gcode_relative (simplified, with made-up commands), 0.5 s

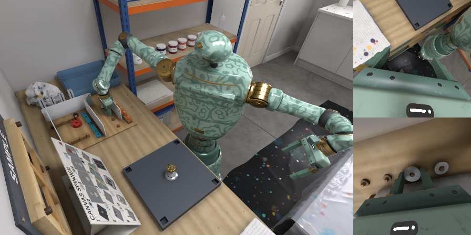R 213 -586 27, -1 0 -100, -48 -88 0, 41. L 360 411 274, 15 -54 -83, -96 -27 1, 110. Base. Camera 977 171 934, -68 -26 -68, -39 92 4

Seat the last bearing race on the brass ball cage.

T1 G91 G1 X0.4 Y-0.4 Z31.0 A0.0 B0.0 C0.0 S35.0
